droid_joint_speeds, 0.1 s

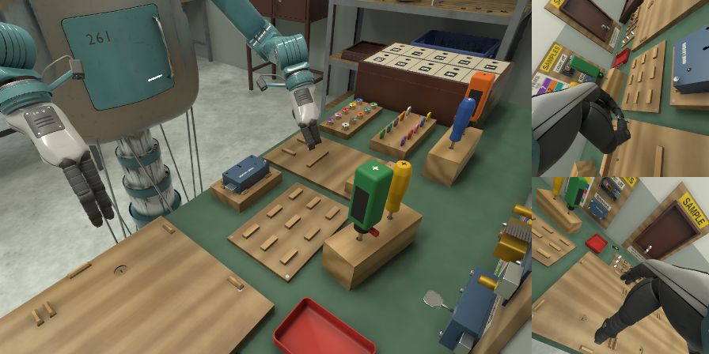R joints 29 36 -27 135 25 -104 43, 424 -209 1005, 0 0 -100, 100 0 0, 96, tips 15 -12 123, 21 106 124, 4 106 125. L joints 11 41 -20 118 31 -62 -4, 460 252 896, 20 15 -97, -82 57 -8, 0, tips 18 -37 106, 20 -52 107, 7 -44 66. Torso joints 364. Base. Camera 884 -252 1317, -60 51 -61, 67 75 -3

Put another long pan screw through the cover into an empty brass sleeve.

[0.00, 0.00, 0.00, 0.00, 0.00, 0.00, 0.00, 0.00, 0.000, 0.000, 0.000, 0.000, 0.000, 0.000, 0.000, 0.000, 0.000, -0.46, -0.24, -0.13, 0.57, -0.66, -0.13, 0.38, 1.00, 0.000, 0.000, 0.000, 0.000, 0.000, 0.000, 0.000, 0.000, 0.000, 0.000, 0.000, 0.000, 0.00]
